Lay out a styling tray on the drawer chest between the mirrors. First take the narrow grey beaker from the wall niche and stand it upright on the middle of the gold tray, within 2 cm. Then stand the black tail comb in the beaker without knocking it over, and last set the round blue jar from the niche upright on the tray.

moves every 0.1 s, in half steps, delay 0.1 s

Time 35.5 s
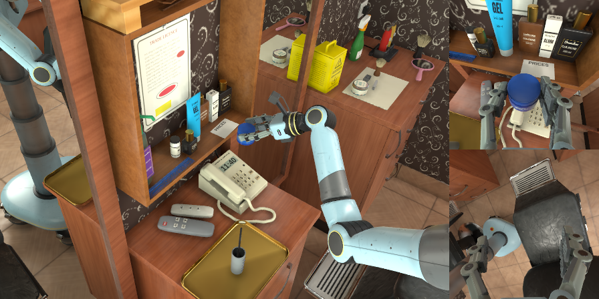C542 R713734478477597506582517554104e735706401 L522690481420548536541499591052e583698387

L523584394499490501500
L521586392
L519586395500494500500
L519590398
L519596404
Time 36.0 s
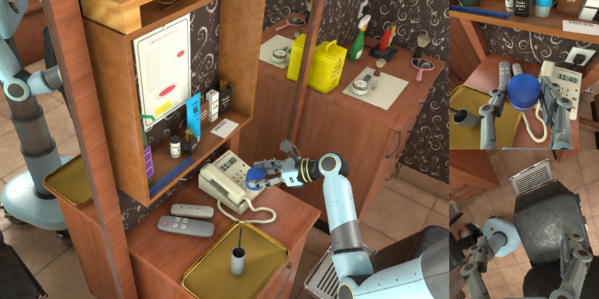C542 R713734478477597506582517554104e735706401 L530712453417548530534499594052e587713361

L519602412499504499500
L515610425499510499500
L509612436500516500500
L504610450500518500500
L500598463499520499500
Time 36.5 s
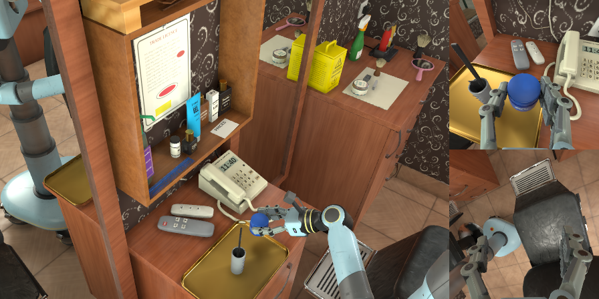C542 R713734478477597506582517554104e735706401 L534738433419548534539499592052e589716334

L500576477499516499500
L500552486499512499500
L501526493
hold
hold
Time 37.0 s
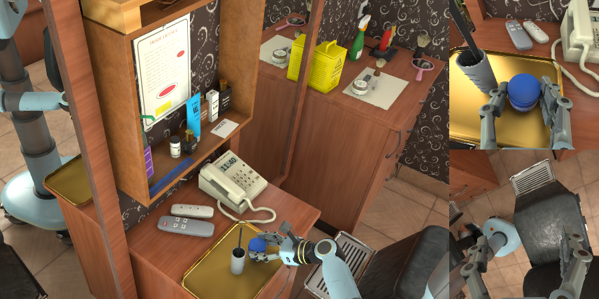C542 R713734478477597506582516554104e735706401 L534756427424549544550500587052e588715324

hold
hold
L500502500
L500508500
L500510500
L501510499
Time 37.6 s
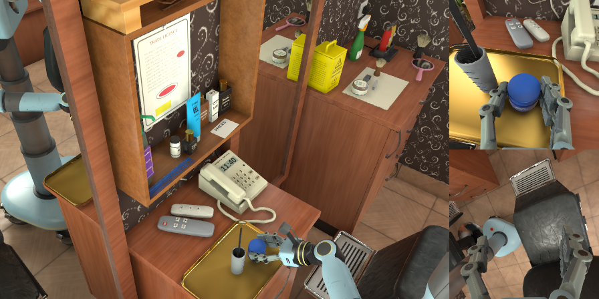C542 R713734478477597506582516554104e735706401 L534757427424549543550500587052e588715324

L501510499
L501510499
L500498500
hold
L499498499
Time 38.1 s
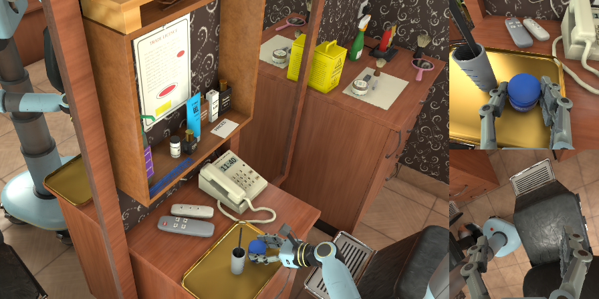C542 R713734478477597506582516554104e735706401 L534758427424548544550500587052e589715325

hold
hold
hold
L500500500500500500516
hold
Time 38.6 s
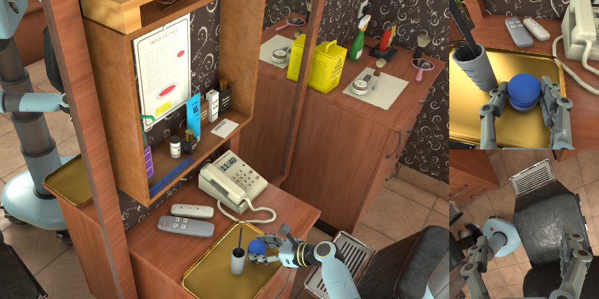C542 R713734478477597506582516554104e735706401 L534758427424549543550500587052e589715324

hold
hold
hold
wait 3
L511490494
L521480487
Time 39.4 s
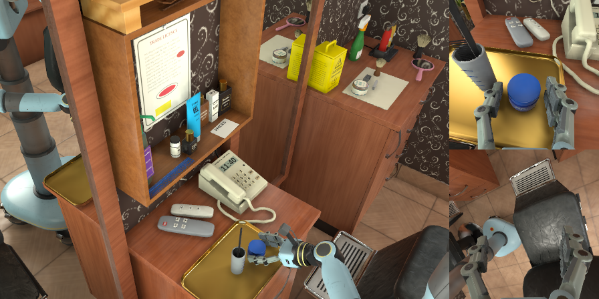C542 R713734478477597506582516554104e735706401 L534758427424549543550500587068e589715324

L535468478501502501500
L545456474501502501536
L545440474
L538426478
L527420484
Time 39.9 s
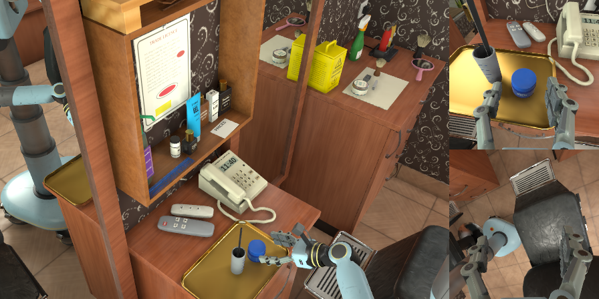C542 R713734478477597506582516554104e735706401 L543749422425548544551500586075e594715317

L517424491
L510440496
L506458497
L501478499
hold
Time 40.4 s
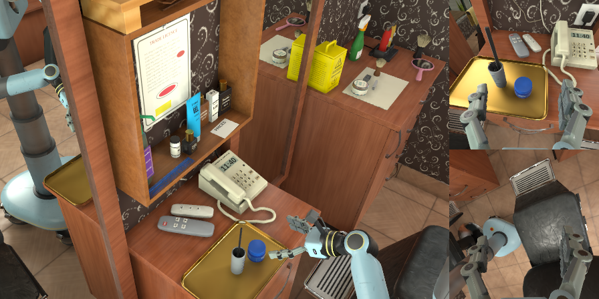C542 R713734478477597506582516554104e735706401 L547733420425548544551500586104e596714315

hold
hold
hold
L501500499
hold
hold
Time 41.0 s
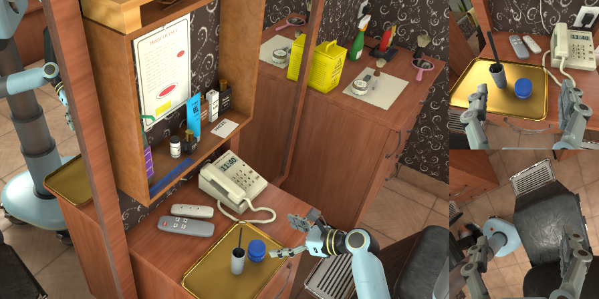C542 R713734478477597506582516554104e735706401 L547732419424548544550500586104e595714315

hold
hold
hold
hold
hold
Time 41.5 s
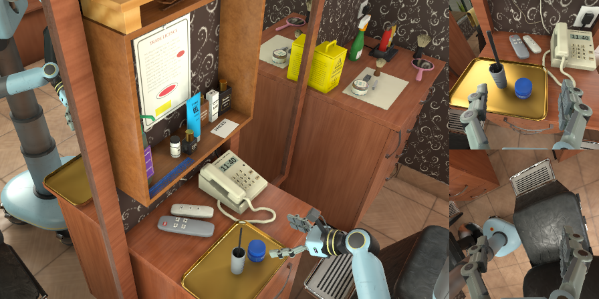C542 R713734478477597506582516554104e735706401 L547732419424548544551500586104e596714315

hold
hold
hold
hold
hold
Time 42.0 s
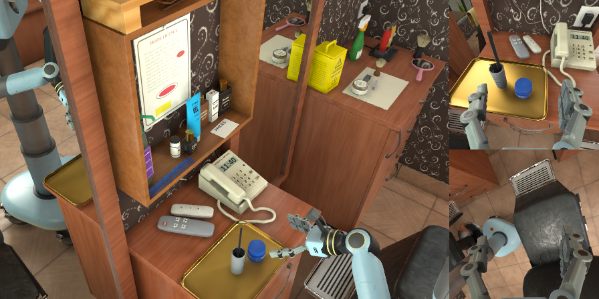C542 R713734478477597506582516554104e735706401 L547732419424548544551500586104e596714315

done
